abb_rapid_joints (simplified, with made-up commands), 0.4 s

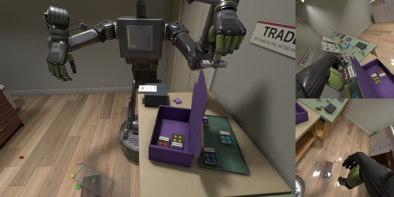R joints 72 43 -44 101 64 -109 42, 500 -237 214, -24 0 -97, 97 0 -24, 36, tips 15 21 124, 21 72 125, 4 72 125, -12 73 122, -28 75 109. L joints 72 20 -2 85 21 -112 1, 595 311 334, 14 -3 -99, -99 1 -14, 26, tips 15 -18 124, 15 -72 125, 6 -45 63, -10 -43 56, -22 -42 51. Torso joints 434. Base. Camera 1027 172 481, -82 -11 -56, -13 99 0
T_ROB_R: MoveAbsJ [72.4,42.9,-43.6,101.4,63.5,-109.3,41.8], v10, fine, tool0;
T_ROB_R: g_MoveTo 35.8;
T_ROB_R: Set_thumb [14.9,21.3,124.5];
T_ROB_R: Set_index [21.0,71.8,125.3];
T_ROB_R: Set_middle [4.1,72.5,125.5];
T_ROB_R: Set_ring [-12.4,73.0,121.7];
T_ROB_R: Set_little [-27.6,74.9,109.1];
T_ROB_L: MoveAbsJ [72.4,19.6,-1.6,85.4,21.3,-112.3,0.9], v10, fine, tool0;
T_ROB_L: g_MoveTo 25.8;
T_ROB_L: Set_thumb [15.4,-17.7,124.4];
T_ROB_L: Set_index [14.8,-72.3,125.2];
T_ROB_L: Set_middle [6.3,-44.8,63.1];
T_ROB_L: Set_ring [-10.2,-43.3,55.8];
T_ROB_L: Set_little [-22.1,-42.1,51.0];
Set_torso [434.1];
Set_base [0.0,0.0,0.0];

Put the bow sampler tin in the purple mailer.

T_ROB_R: MoveAbsJ [72.5,42.8,-43.5,101.3,63.6,-109.4,41.8], v10, fine, tool0;
T_ROB_R: g_MoveTo 36.1;
T_ROB_R: Set_thumb [14.7,21.2,124.9];
T_ROB_R: Set_index [20.9,72.0,125.3];
T_ROB_R: Set_middle [4.1,72.7,125.5];
T_ROB_R: Set_ring [-12.4,72.4,121.7];
T_ROB_R: Set_little [-27.5,75.1,109.1];
T_ROB_L: MoveAbsJ [70.3,21.7,-16.1,91.4,33.0,-114.3,15.8], v300, fine, tool0;
T_ROB_L: g_MoveTo 10.4;
T_ROB_L: Set_thumb [16.3,-35.6,120.7];
T_ROB_L: Set_index [17.2,-54.4,121.3];
T_ROB_L: Set_middle [6.4,-44.8,63.1];
T_ROB_L: Set_ring [-10.3,-43.6,55.6];
T_ROB_L: Set_little [-21.7,-42.1,51.2];
Set_torso [432.9];
